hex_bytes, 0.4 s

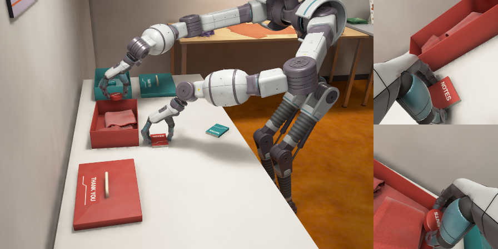R -332 666 1551, -2 100 1, -99 -2 -13, 54, tips 22 20 153, 30 94 154, 5 94 155. L -106 768 1317, -2 100 0, 98 2 19, 67, tips 21 -16 153, 29 -103 155, 6 -103 154. Base. Camera 789, 1 47 88, 100 -2 0

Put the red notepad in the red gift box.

92D78C949800800800AC680080080080080080080080080080080080080080080093A8027A57FB8018457F480083A809800800800
